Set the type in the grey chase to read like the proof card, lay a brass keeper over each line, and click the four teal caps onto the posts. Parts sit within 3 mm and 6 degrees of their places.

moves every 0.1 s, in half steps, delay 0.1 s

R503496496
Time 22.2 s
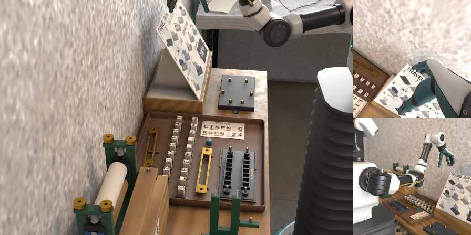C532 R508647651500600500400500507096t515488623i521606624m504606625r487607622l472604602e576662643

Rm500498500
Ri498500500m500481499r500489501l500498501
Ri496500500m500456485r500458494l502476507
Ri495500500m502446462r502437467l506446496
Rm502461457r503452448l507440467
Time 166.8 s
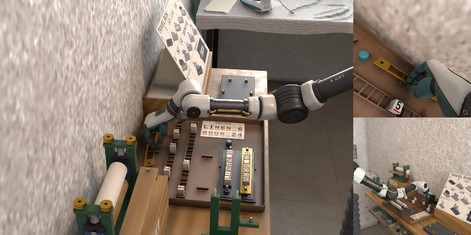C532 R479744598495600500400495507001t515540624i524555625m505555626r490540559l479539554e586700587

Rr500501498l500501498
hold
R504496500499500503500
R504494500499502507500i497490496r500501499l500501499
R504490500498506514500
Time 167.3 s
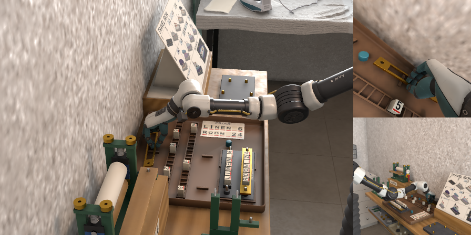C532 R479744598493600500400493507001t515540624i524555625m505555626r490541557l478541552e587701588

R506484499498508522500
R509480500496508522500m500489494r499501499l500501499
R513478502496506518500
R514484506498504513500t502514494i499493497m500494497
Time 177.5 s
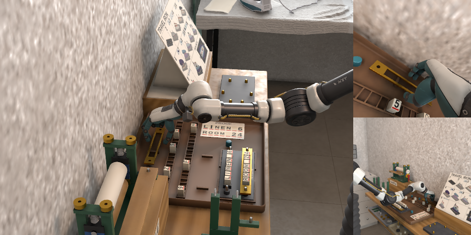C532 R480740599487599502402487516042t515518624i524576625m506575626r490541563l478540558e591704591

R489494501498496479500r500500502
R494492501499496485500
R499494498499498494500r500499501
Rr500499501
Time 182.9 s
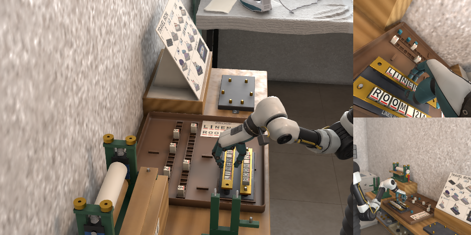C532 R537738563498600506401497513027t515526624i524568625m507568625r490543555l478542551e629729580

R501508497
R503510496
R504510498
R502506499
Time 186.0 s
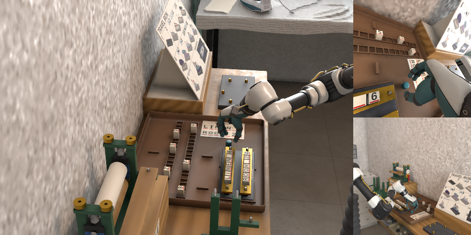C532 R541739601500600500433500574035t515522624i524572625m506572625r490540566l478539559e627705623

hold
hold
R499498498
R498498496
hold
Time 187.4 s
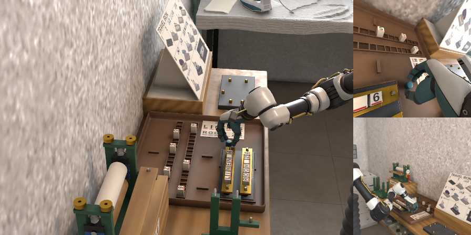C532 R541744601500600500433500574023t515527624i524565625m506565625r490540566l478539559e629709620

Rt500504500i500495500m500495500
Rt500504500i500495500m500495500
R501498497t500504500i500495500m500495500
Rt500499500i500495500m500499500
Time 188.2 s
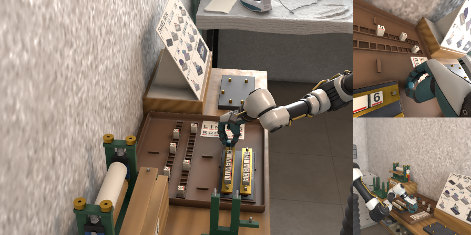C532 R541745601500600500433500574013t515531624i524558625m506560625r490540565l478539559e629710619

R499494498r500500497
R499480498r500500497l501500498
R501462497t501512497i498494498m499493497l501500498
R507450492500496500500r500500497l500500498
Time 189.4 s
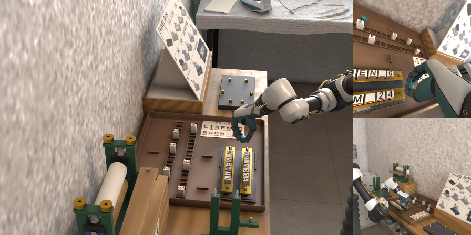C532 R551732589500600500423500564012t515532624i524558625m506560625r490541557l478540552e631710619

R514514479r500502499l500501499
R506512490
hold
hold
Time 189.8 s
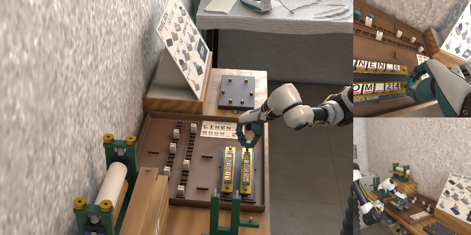C532 R554734585500600500422500562012t515532624i524558625m506560625r490543556l478541551e636718610

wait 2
R498498496
R495500496
R495504496
R498508496
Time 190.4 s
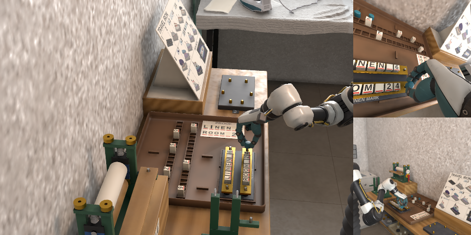C532 R554735585500600500422500562012t515532624i524558625m506560625r490543556l478541551e636719609

R501510497
R501510497
R501508497
R501508497
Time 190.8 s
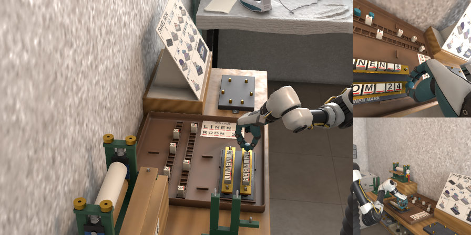C532 R554737585500600500422500562012t514532624i524558625m506560625r490543556l478541551e637720608

hold
hold
Rt501513496
Rt501512497i499495498
hold
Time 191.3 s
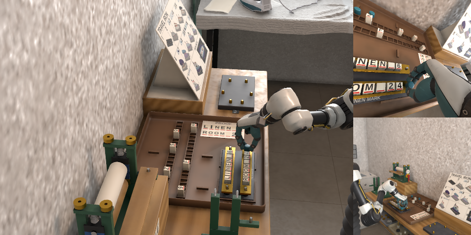C532 R554738585500600500422500562012t515532624i524558625m506559625r490543556l478541551e638720608

Rt500506499i500497499m500497499
Rt500500499i500500501m500500501
R500492496501498502500t500498500i500502500m500502500
R500484496t500496500i500504500m500504500
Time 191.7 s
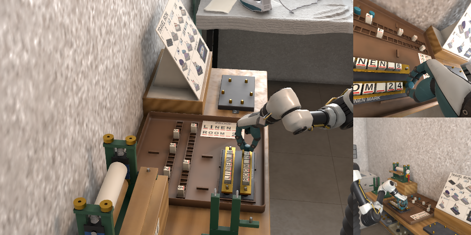C532 R554738585500600500422500562014t514531624i524558626m506560626r490543556l478541551e637720608

R499474498505500504500t500494500i500510499m500508499r500499502l500499501
R497470499505500506500i500509500r500496504l501497503
R493474504506500508500t501498500i500505500r500499505l501498505
R484482513506500508500r500499503
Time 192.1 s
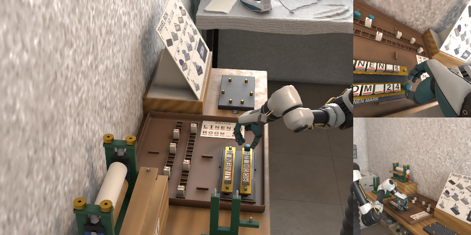C532 R553734586497600502421497562027t514525624i524567625m506567625r490541558l478540552e637720608

R480492517506500508500t501501500r499501504l500500502
R482500514505500506500t500501500l500500502
R490506507r500501503
R497510499r500500502l501500502
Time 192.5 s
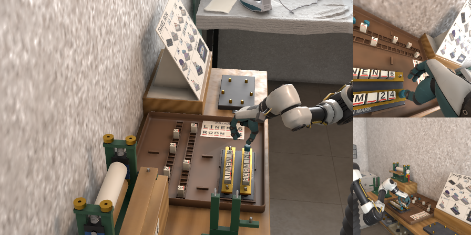C532 R550732589492600506422490561028t515525624i524568625m506569625r490541563l478539556e636717611

R501512497
R501512497r500499501l500500502
R499516498r500499501
R499520498l500500501
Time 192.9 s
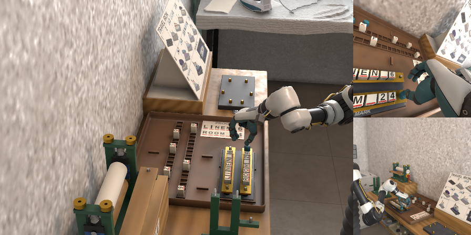C532 R550734589491599506422489561026t515528624i524568625m506569625r490541565l478539559e637718611

R500522500t500496501
Rr500500501
Rt501494502
hold
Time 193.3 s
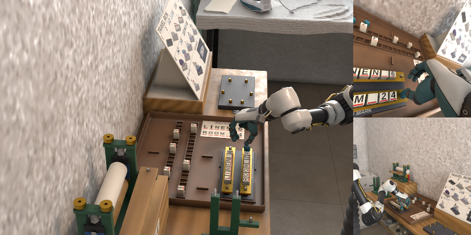C532 R550734589491599505422490561025t515529623i524568625m506569625r490540566l478539560e637718611

Rt501493502
hold
R500528500t501492503
R500534500t501492503
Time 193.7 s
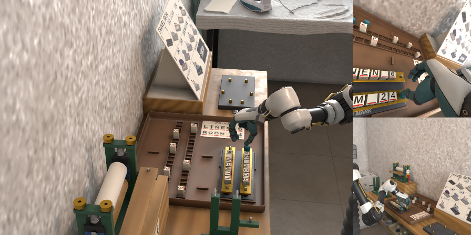C532 R549734589491599505422490561026t514528623i524568625m506569625r490540566l478539560e636718611

Rt501491503
R499536503t502490503
Rt502488503
Rt503487502
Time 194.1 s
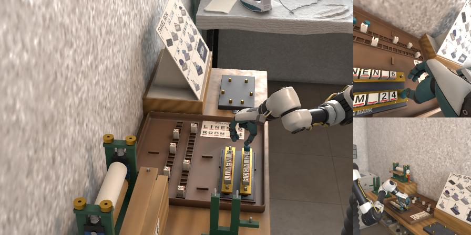C532 R550734589491599505421490561024t514529624i524568625m506569625r490540566l478539560e636718611

Rt503487502
Rt504487502
R501538502t504487503
Rt505487503
Rt505486503
hold
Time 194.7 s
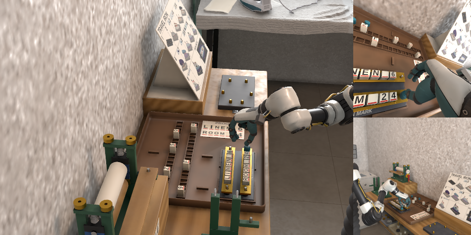C532 R549734589491599505421490561025t513528624i524568625m506569625r490540566l478539560e636718611

Rt506485502
hold
Rt507484502
R501528502t507484503
R501516502
R501506502t507484503
R501498497
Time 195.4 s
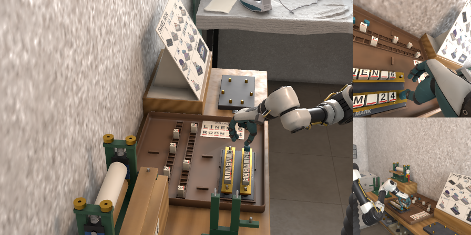C532 R549734589492600505421490561027t515526624i524568625m506569625r490540566l478539560e636717612

R494492492503500501500
R481490485503498501500
R459488481501494502500t500499500
R438490476500490500500t496510498
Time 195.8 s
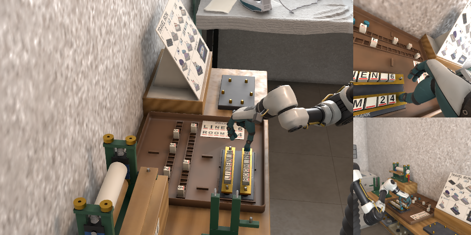C532 R546733588492600506421490560042t521512627i524568625m506569625r490540566l478539560e632720607

R416492469499486498500t495512498
R402496463498482496500t496510498
R394496461498478496500
R394498461498476496500
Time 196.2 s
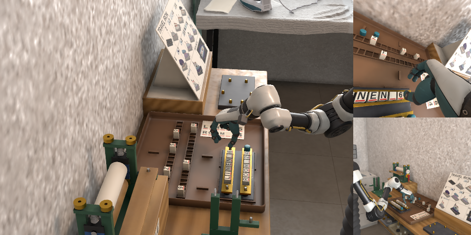C532 R530732582494600504415493552029t515524624i524568625m506569625r490540566l478539560e618721593

R393496459498474496500
R391496460498472496500
R392496462498472496500
R392496462499474498500
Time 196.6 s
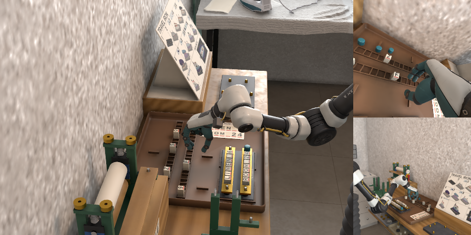C532 R508732575497600502407497536028t515525624i524568625m506569625r490540566l478539560e602716580

R395496462499476498500
R400496464499478498500
R412500469497482499500
R425504474497486499500
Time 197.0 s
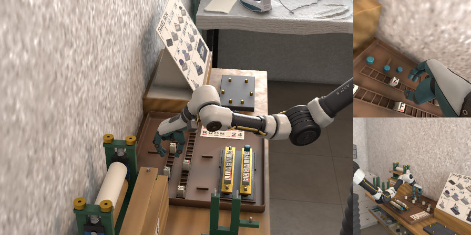C532 R490732568499600501402499522028t515525624i524568625m506569625r490540566l478539560e590708571

R447514480498492501500
R464520487501494502500
R483528493
R495528498
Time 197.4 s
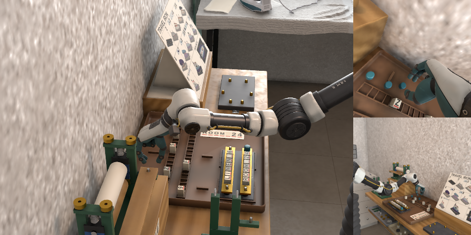C532 R477736564500600500401500514028t515525624i524568625m506569625r490540566l478539560e580697563

R500520500
R503506501
hold
R504496500
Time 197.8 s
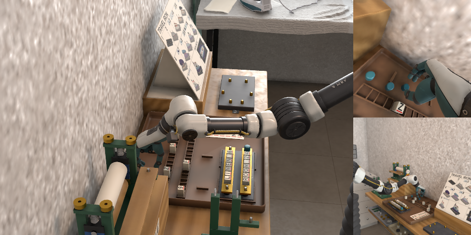C532 R476739563500600500401500514028t515525624i524568625m506569625r490540566l478539560e580697563

hold
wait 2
R505496502
hold
hold
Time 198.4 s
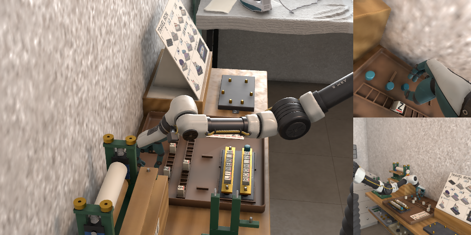C532 R476739564500600500401500514028t515525624i524568625m506569625r490540566l478539560e581697563

hold
R504510495t500504500i500495500m500496500
R506524495
R506526495t500504500i500495500m500496500
R504514498t500504500i500495500m500496500
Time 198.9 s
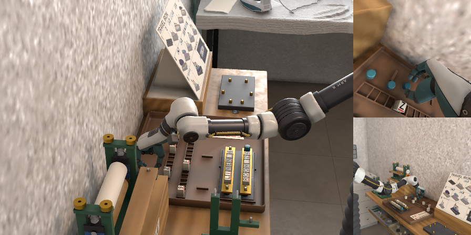C532 R477742563500600500401500514022t515528624i524564625m506566625r490540566l478539560e581698563

Ri500495500m500496500
R504498500t500504500i500495500m500496500
Rt500499500i500499500m500495500
Rt500503499i499498499m500499499
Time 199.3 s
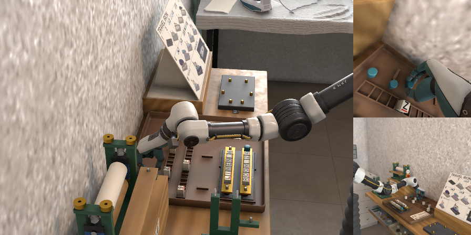C532 R477744563500600500401500514014t515531625i524559626m506561625r490540566l478539560e582699563

Rt501510497i499495498m500497498r500500498l501501499
Rt501514496i499494498m500496498r500500497l501500497
Rr500500497l501500497
R504486498m500495498r500500497
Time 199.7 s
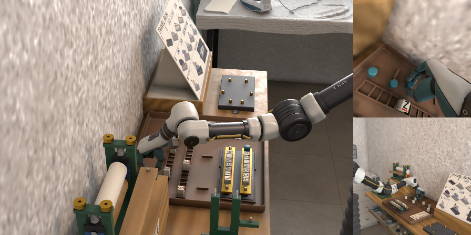C532 R477744563500600500401500514013t515532624i524559625m506560625r490541565l479539558e582699563

R504466498500498500500i498494498r500500497l501500497
R507450496500496500500r500500497
R519444493500494500500i498493498m500494498r500500497l500500498
R534452487500492500500t501513497i499493498r500501497l500500498
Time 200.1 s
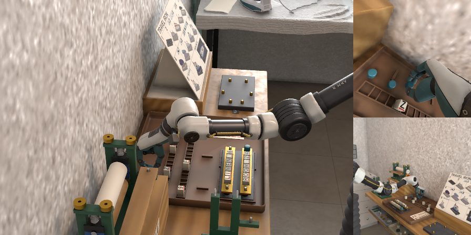C532 R477738563500600500401500513012t515532624i524559625m506561625r490540560l479539554e582699564

R546460480500488500500t501513496l500501498
R560474473500484500500t502515495i499492497m499493497r500501498
R579486466499480498500t502516495r500501498l500501499
R596494459499476498500l500501499
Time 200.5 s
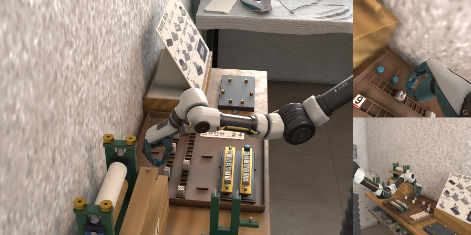C532 R485732560499600500400499506012t515533624i524559625m506561625r490541558l479540552e587705566

R607496453499470498500i498492497r499501499
R612498451500466500500t502515495m500492496r499501499l500501499
R614498450500466500500
R612498451499468498500
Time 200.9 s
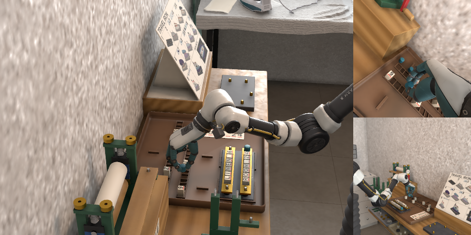C532 R507732550499600501401499484011t515533624i524558625m506560625r490542556l478541551e604719571

R609498450499470498500
R597498456499476498500
R581500465499484498500
R557504475499490498500
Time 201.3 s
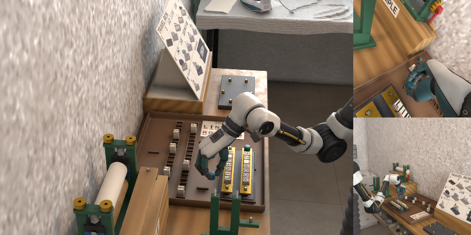C532 R527732542499600500406499466011t515533624i524558625m506560625r490542556l478542551e616726568

R535510484499494498500
R516510492
hold
R503500496
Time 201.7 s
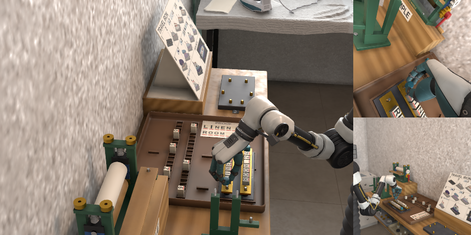C532 R534734539500600500407500463011t515533624i524558625m506560625r490542556l478542551e620727567

hold
hold
hold
hold
hold
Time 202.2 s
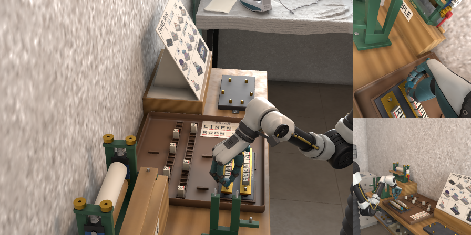C532 R534734539500600500407500463011t515533624i524558625m506560625r490542556l478542551e620727567

R499498498
hold
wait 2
R504496498
R508498498
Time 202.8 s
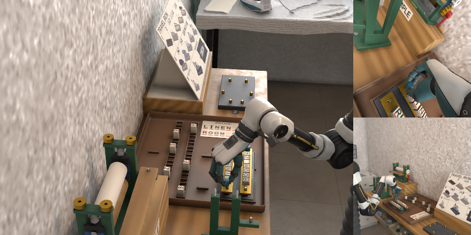C532 R533734539500600500407500463011t515533624i524558625m506560625r490542556l478542551e620727567

R510500497
R507504496
R504506498t500515495m500493497r500501500
R504508498
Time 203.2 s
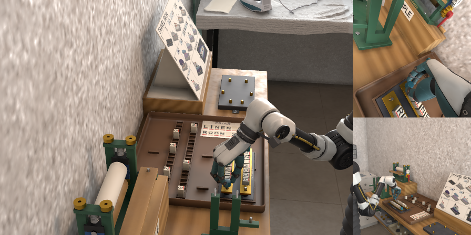C532 R534735538500600500407500463011t515533624i524558625m506560625r490543556l478542551e621728566

R502508499
R502508499
R502508499
hold
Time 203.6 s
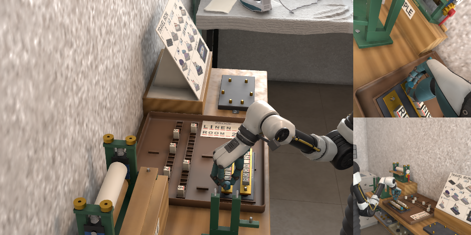C532 R534737539500600500407500463011t514533624i524558625m506560625r490543556l478542551e622728567

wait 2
Rt501508498i499496499m500496499
R504494498t501500500i500500501m500499500
R504488498501500502500t500498500i500502500m500502500
R504482498500498504500t500496500i500504500m500504500
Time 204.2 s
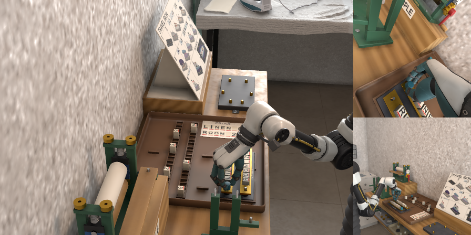C532 R535737539500600500407500463014t515532624i524560626m506561625r490543556l478542551e623728567

R501474497498498505500t500493500i500509500m500507500r500499502l500499501
R496472497497500508500t500495500i500508500r500500504l501497503
R484476495496500509500m500503500r500499504l501498505
R475486491496500509500i500501500
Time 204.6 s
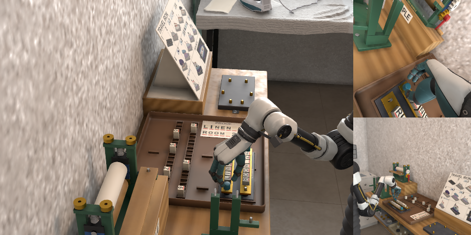C532 R534733538496600499407495462028t514526624i524568626m506568625r490543559l478539553e622728567

R475496491497500508500t501500500r500497504l500500502
R483502493497500508500r500498504l500500502
R492508497
R499512498r500500502l501500502
